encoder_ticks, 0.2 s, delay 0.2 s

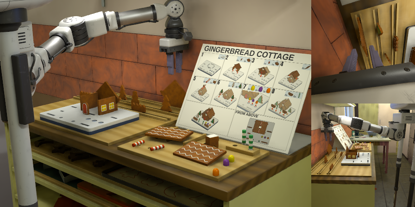R joints -18 106 88 64 76 99 52, 843 -167 1008, 0 0 -100, -98 18 0, 32. Torso joints 587. Base. Camera -681 -1102 1360, 80 54 -26, 55 -83 -2
1843,3254,3046,2781,2916,3170,2644,32,587,0,0,2048

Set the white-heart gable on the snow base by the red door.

1830,3221,3064,2817,2935,3134,2629,32,587,0,0,2048
